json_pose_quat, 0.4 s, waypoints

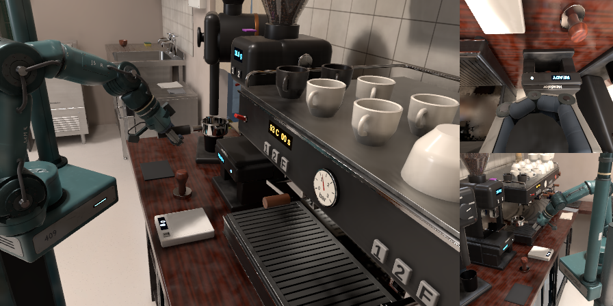R 318 257 122, 42 43 -80, -73 68 -1, 0, tips 0 13 97, 10 -16 82, -10 -17 83. Camera 773 -466 501, -37 83 -42, 91 42 3
{"arm": {"position": [0.318, 0.257, 0.122], "rotation": [0.292, -0.378, 0.870, 0.123], "gripper": 0.000, "thumb": [0.000, 0.013, 0.097], "index": [0.010, -0.016, 0.082], "middle": [-0.010, -0.017, 0.083]}}

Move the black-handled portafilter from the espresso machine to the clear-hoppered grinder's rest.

{"arm": {"position": [0.320, 0.330, 0.125], "rotation": [0.296, -0.375, 0.869, 0.127], "gripper": 0.001, "thumb": [0.000, 0.022, 0.087], "index": [0.010, -0.018, 0.081], "middle": [-0.010, -0.024, 0.071]}}
